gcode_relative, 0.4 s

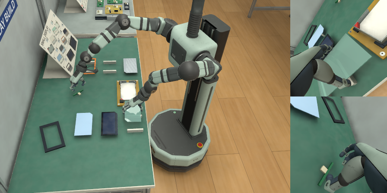R 693 -190 858, -2 -1 -100, 95 32 -2, 35, tips 13 6 95, 13 71 95, 5 36 63, -8 34 55. L 454 111 853, -12 6 -99, -92 37 13, 81, tips 6 -8 105, 18 -107 92, 3 -107 94, -11 -108 90. Base. Camera 912 1007 2004, -35 -60 -72, -89 46 4

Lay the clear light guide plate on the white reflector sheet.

T1 G91 G1 X0.2 Y-0.4 Z-17.7 A0.0 B0.0 C0.0 S19.5
T1 M100 (thumb) 0.2 9.6 -1.9
T1 M100 (index) 1.0 -9.8 -1.9
T1 M100 (middle) -0.3 -0.2 -1.8
T1 M100 (ring) 0.1 0.3 -0.9
T2 G91 G1 X-19.6 Y-62.4 Z0.3 A0.1 B0.1 C0.9 S71.8
